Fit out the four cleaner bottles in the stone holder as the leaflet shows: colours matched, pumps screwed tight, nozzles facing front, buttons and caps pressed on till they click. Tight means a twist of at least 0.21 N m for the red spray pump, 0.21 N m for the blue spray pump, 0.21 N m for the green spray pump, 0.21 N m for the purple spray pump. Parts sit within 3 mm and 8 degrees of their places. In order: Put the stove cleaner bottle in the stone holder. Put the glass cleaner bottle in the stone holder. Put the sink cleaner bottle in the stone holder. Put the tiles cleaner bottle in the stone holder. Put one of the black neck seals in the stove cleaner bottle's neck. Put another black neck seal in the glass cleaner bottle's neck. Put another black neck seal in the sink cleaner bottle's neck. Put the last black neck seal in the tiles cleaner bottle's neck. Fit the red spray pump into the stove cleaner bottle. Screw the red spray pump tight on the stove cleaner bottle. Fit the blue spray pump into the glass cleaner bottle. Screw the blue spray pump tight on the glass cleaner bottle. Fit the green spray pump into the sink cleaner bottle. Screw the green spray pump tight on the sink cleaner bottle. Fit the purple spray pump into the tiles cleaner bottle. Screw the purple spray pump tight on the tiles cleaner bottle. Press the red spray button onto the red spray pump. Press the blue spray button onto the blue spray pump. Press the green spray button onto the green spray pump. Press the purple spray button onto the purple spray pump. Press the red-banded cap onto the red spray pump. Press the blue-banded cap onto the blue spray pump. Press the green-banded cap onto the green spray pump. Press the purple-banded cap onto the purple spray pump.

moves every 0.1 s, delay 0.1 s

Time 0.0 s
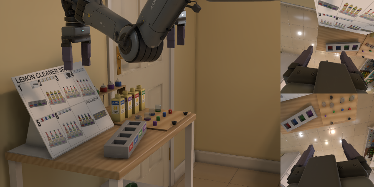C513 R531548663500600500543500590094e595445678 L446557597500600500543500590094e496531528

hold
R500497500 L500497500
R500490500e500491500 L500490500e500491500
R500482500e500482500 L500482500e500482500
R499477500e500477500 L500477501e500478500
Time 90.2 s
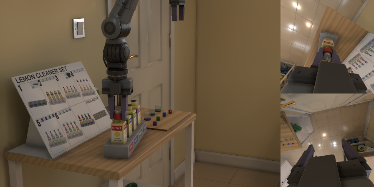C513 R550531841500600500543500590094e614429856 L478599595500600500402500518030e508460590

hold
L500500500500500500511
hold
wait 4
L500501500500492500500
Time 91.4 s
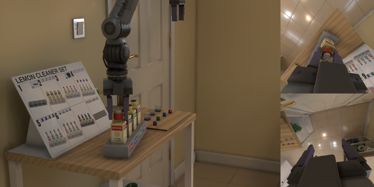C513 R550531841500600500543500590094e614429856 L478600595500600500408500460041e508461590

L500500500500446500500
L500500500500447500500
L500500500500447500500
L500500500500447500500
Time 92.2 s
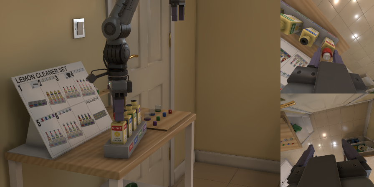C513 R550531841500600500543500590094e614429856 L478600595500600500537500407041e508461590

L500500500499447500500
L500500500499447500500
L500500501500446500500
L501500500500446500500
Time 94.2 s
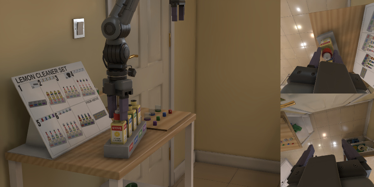C513 R550531841500600500543500590094e614429856 L478600595500600500427500569041e509462590

hold
hold
hold
hold
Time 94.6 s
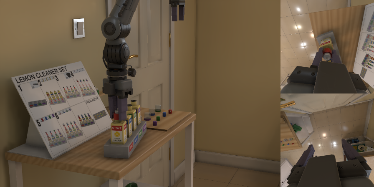C513 R550531841500600500543500590094e614429856 L478600595500600500427500568030e509462590

hold
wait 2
L500500500501523500500
L500500500501545500500
L500500500500552500500
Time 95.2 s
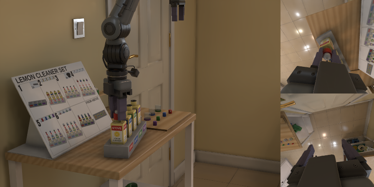C513 R550531841500600500543500590094e614429856 L478600595500600500463500593030e509462590

L500500500500553500500
L500500500500554500500
L501500500500553500500
L501500500500553500500
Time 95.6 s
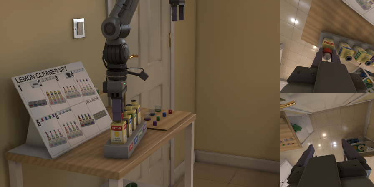C513 R550531841500600500543500590094e614429856 L478600595500600500532500595030e509462590

L501501500500554500500
L500501500500553499500
L500500500500553499500
L501500500500553500500
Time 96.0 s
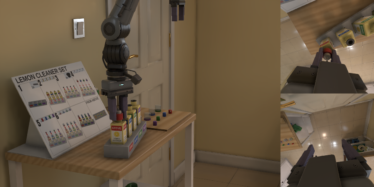C513 R550531841500600500543500590094e614429856 L478600596500600500591499541030e509462590

L501501500500553500500
L501500499500554500500
L500500499500554500500
L500500500499553500500
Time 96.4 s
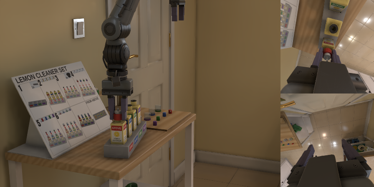C513 R550531841500600500543500590094e614429856 L478600596500600501592500462030e509462590

L500501500499553500500
L500500499500553500500
L500500499500553500500
L500500500499553500500
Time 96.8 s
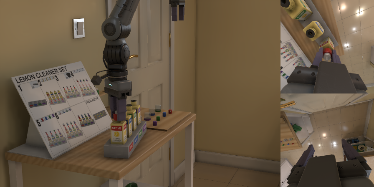C513 R550531841500600500543500590094e614429856 L478600596500600500527500404030e509462590

L500500500499553500500
L500500499500553500500
L500501499500554500500
L500500500500554500500
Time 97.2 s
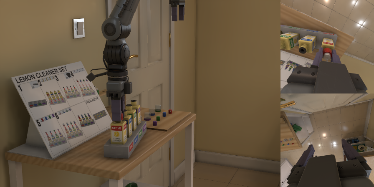C513 R550531841500600500543500590094e614429856 L478600595500600500448500415030e509462590

L500500500500553500500
L500500500500553500500
L500500500500553500500
L500500500500553500500
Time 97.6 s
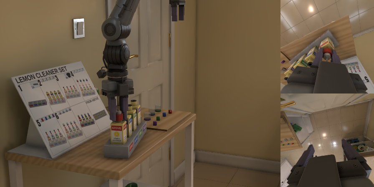C513 R550531841500600500543500590094e614429856 L478600595500600500402500479030e509462590

L500500500500550500500
L500500500500531500500
L500500500500510500500
hold
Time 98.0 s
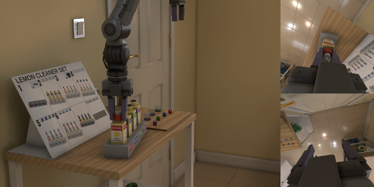C513 R550531841500600500543500590094e614429856 L478601595500600500401500516030e509462590

hold
L500500500500500500511
hold
hold
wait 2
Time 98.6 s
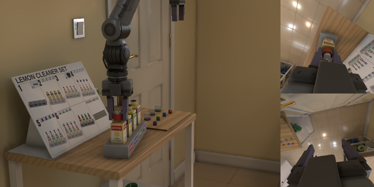C513 R550531841500600500543500590094e614429856 L478601595500600500401500516041e509462590

hold
L500500500500488500500
L500500500500466500500
L500500500500452500500
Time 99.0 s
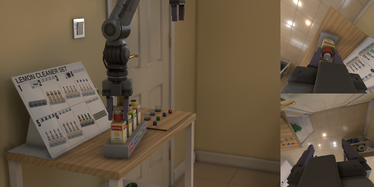C513 R550531841500600500543500590094e614429856 L478601595500600500400500492041e509462590

L500500500500448500500
L500500500500447500500
L500500500500446500500
L500500500500446500500
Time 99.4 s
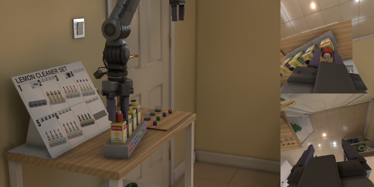C513 R550531841500600500543500590094e614429856 L478601595500600500445500416041e509462590

L501500500500446500500
L500500500500446500500
L500500500500447500500
L500500500500447500500
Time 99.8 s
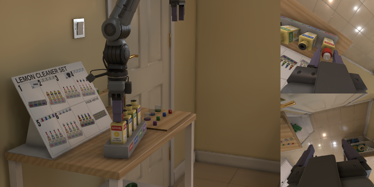C513 R550531841500600500543500590094e614429856 L478601595500600500514500401041e509462590

L499500500500447500500
L500500500500447500500
L501500500500447500500
L500500500500446500500
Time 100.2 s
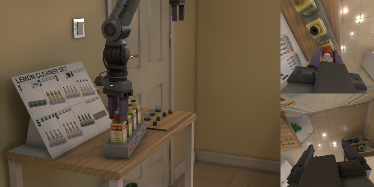C513 R550531841500600500543500590094e614429856 L478601595500600500581500442041e509462590

L500500500500446500500
L500500500500447500500
L500500500500447500500
L500500500500447499500
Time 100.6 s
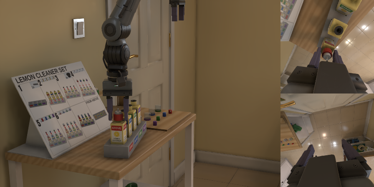C513 R550531841500600500543500590094e614429856 L478601595500600500596500529041e509462590

L500500500500447499500
L500500500500446500500
L500500500500446500500
L500500500500446500500
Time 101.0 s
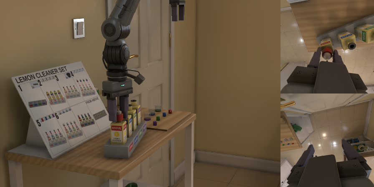C513 R550531841500600500543500590094e614429856 L478601595500600500553500585041e510463590

L500500500500447500500
L500500500500447500500
L500500500500447500500
L500500500500447500500
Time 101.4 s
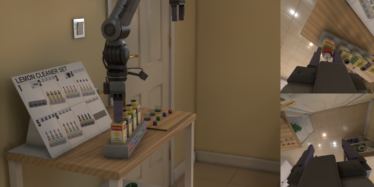C513 R550531841500600500543500590094e614429856 L478601595500600500474500597041e510463589

L500500501500446500500
L500500500500459500500
L500500500500481500500
L499500500500495500500
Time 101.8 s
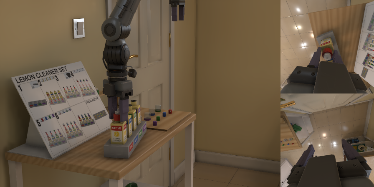C513 R550531841500600500543500590094e614429856 L478601595500600500426500567041e510463589

hold
L500500500500500500472
hold
hold
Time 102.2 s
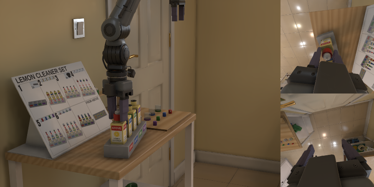C513 R550531841500600500543500590094e614429856 L478601596500600500425500566031e510463589

hold
hold
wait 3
L500500500500523500500
L500500500500546500500
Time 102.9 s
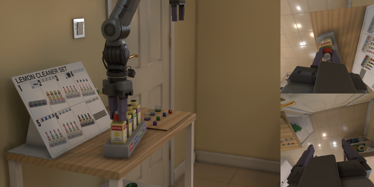C513 R550531841500600500543500590094e614429856 L478601595500600500428500570030e510463589

L500500500500553500500
L500500500500553500500
L500500500500553500500
L500500500500553500500
